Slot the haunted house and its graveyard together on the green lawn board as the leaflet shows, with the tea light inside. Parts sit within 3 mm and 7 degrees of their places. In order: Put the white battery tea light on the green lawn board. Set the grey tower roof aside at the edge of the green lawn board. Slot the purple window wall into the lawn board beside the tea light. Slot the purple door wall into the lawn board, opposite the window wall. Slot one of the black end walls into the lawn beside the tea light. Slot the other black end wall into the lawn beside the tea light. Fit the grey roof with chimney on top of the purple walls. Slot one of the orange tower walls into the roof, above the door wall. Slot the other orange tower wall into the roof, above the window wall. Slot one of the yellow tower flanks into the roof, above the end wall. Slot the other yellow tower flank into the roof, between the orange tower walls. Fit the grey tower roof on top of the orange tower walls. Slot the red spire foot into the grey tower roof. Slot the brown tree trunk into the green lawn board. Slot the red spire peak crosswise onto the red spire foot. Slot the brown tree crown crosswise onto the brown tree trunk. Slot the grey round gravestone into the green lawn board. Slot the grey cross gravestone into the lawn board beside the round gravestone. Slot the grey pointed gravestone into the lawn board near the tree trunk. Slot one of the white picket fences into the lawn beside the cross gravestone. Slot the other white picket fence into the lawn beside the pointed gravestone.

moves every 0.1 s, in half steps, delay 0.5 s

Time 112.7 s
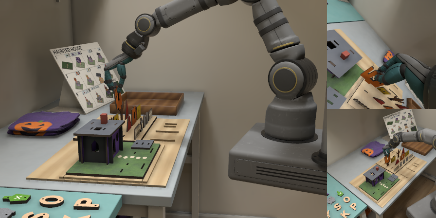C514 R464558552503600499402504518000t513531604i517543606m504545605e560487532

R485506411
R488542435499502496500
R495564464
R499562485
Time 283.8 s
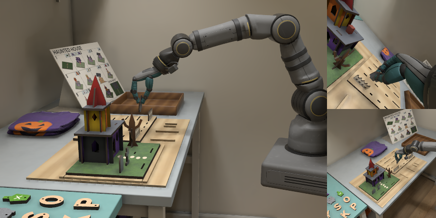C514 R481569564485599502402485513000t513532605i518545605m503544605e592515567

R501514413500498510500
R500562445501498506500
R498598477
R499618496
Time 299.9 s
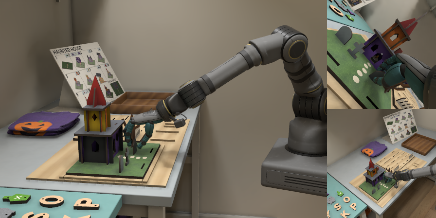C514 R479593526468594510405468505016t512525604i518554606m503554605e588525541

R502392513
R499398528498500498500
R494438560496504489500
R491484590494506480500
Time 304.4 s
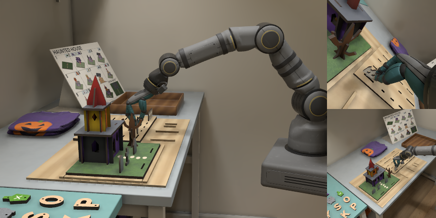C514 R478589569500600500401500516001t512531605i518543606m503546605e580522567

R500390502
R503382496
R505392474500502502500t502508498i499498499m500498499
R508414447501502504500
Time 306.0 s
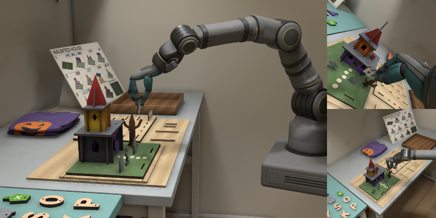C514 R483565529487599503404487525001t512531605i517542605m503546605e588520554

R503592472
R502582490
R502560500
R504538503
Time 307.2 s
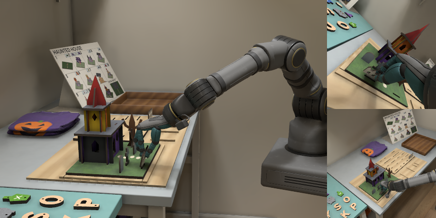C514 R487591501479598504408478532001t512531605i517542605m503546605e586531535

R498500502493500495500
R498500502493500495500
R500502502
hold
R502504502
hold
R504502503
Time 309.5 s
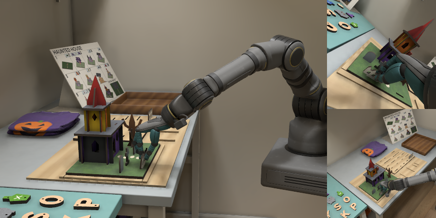C514 R486593501481598499407482532001t512531605i517543606m503546605e585531536

Rt500499500i500501500m500501500
Rt500499500i500502501m500502500
R500500502t500499500i500503501m500503500
Rt500498500i500505501m500503500
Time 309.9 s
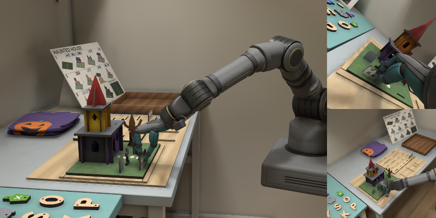C514 R486594501481598499407482532001t512531605i517543606m503546605e584531536

Rt501495500i500507500m500506500
Ri500508499m500506500
Rt501497499i500509499m500504500
Ri500506499
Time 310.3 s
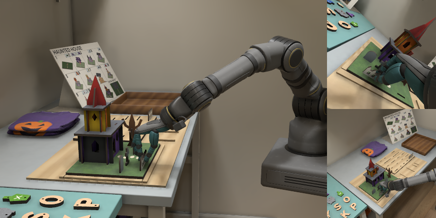C514 R486594501481598499407482532004t511529605i517543606m503547605e584532536

Rt501500500
hold
hold
hold
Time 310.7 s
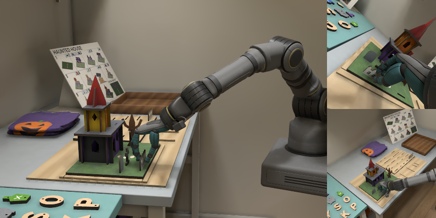C514 R486594501481598499407482532014t512525605i517549606m503553605e584532536

R504484503
R507468503
R524450503
R540442506
R554436525
R558436550500500498500
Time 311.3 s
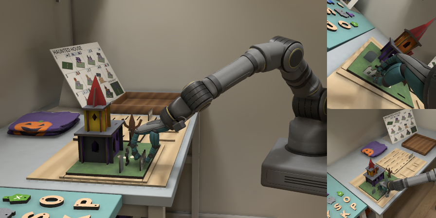C514 R486594501481598499407482532016t513525605i517554605m503553605e584532536

R541452583501498496500
R518474605501496494500
R499492622502496492500
R490498624502496492500
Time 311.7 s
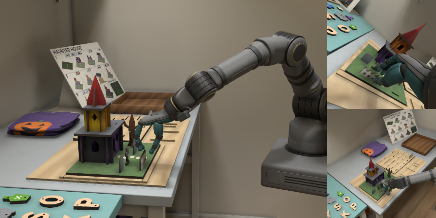C514 R489587502481598499407482532016t513525605i517554605m503553605e588527538

R488500626501496494500
R486500624501494494500
R486500624501494494500
R486500624501496494500
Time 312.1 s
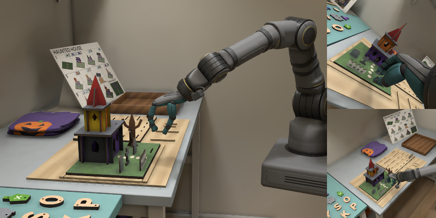C514 R497578514482598499406483531016t513525605i517554605m503553605e597517548

R488500624501496494500
R488500624501496494500
R488502624501494494500
R486502624501494494500
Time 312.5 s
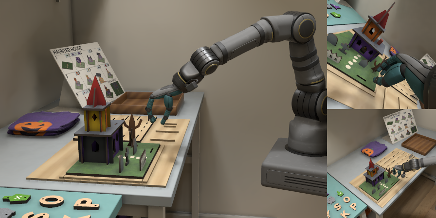C514 R495578537486599499405487528016t513525605i517554605m503553605e599514558

R486500624
R486500624501496496500
R488502624501494494500
R488502624501494494500
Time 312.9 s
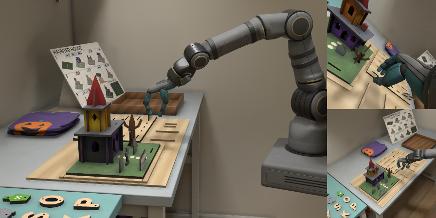C514 R493578560490599499404490525016t513525605i517554605m503553605e599513564

R488502624501494494500
R488502624501496494500
R488502624501494494500
R487504618
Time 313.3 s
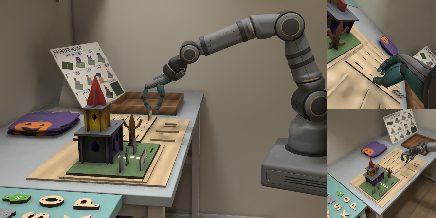C514 R491579582493600499403493522016t513525605i517554605m503553605e596514570

R490520596500496498500
R493540568500498498500
R497546536
R499540516
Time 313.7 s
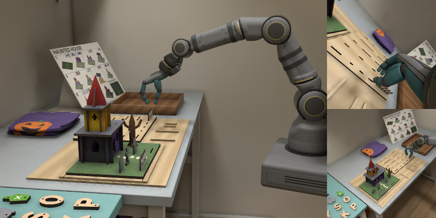C514 R489579605497600500402497519016t513525605i517554605m503553605e589517578

R500524502
hold
hold
hold
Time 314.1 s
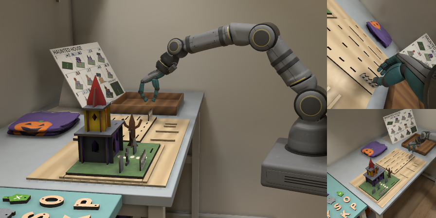C514 R487583623500600500401500516016t513525605i517554605m503553605e582523587

R502514500
R502528500
R502538500
R502536500
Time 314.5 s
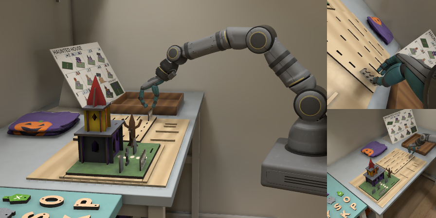C514 R487588625500600500401500516016t513525605i517554605m503553605e581525589

R502522500
R500510500
hold
Rt500504499i500498500m500498500
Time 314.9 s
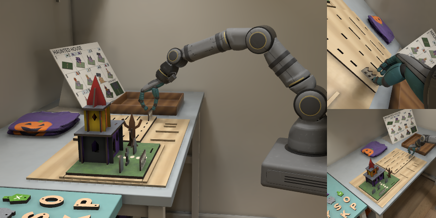C514 R487591625500600500401500516016t513525605i517554605m503553605e581525589

Rt500507499i500496500m500496500
Ri500496500
Rt500504500i500495500m500496500
Rt500503500i500495500m500496500
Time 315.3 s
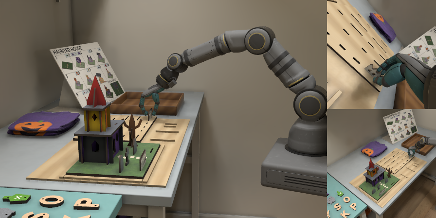C514 R487595625500600500401500516016t513525605i517554605m503553605e580526590

Rt500503500i500495500m500496500
Rt500503500i500495500m500496500
Rt500499500i500495500m500495500
Rt500501499i500498499m501500500
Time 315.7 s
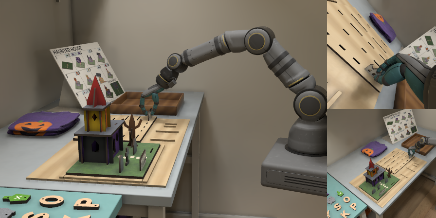C514 R487595625500600500401500516007t513530604i517550605m503550605e580526590

Rt500506498i500497498m501500499
R502498502t500508497
R502490500m500499499
R502478500t501506499i500496499
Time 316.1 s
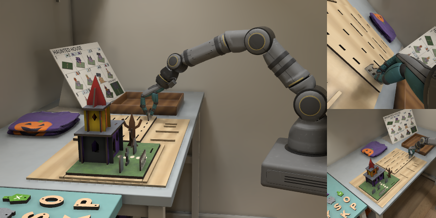C514 R487595625500600500401500516002t513532605i517546606m503546605e580526590

R500470500m500497499
R500470502
R500480502
hold
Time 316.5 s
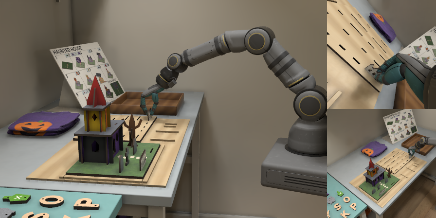C514 R487595625500600500401500516001t513533604i518546605m504546605e580526590

hold
hold
hold
hold
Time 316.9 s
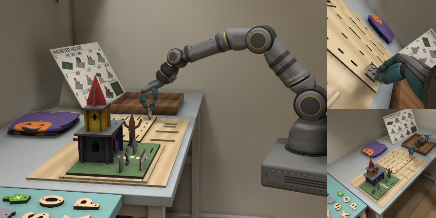C514 R487590625500600500401500516001t513533605i518545606m504546605e581525589

hold
R500502500
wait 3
R501484496
R503470486
R504462460500500502500
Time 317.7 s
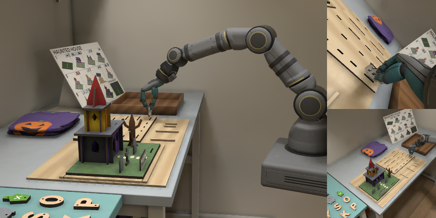C514 R487590625500600500401500516000t513533605i518545606m504546605e581525589

R505464430501500504500
R505464401501500506500
R506464385500500508500t501506498m500499500
R507464381500500508500
R509466380500500508500
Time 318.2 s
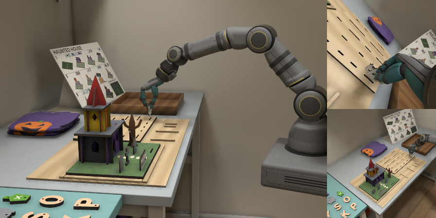C514 R487588624500600500401500516000t513533605i518545606m504546605e582524588

R509466380500500508500
R509466380500500508500
R507466379500500508500
R507466379500500508500
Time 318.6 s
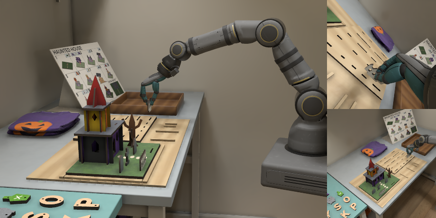C514 R488581608496600501401496516001t513533605i518545606m504546605e588518580

R507466379500500508500
R507466379500500508500
R507466381500500508500
R507464379500498508500
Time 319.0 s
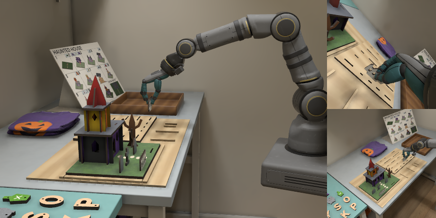C514 R489575585490600502402490516001t513533604i518546606m504547606e595514572

R507468379502500509500
R508478383502500509500
R505520409501500506500
R504566440499500504500e488510465
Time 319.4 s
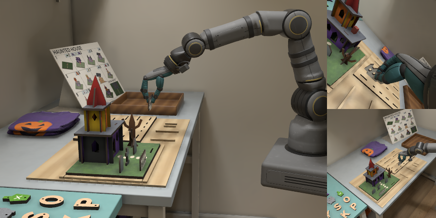C514 R490569563485599502402485516001t513533604i518546606m504547606e600512566

R501602472
R502612488
R500600500
R502582502t502505498m500497498
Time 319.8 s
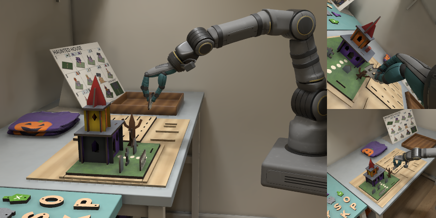C514 R491563540480598504403479515001t513533604i518546606m504547606e601513562

R504558503
R504538503
hold
R502506502m500499500
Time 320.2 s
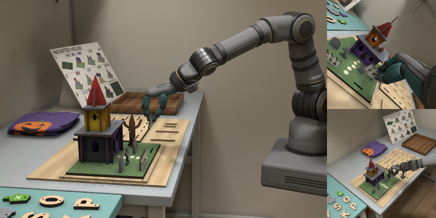C514 R492578532478597504404478516001t513533604i518546606m504547606e598515555

hold
hold
hold
hold
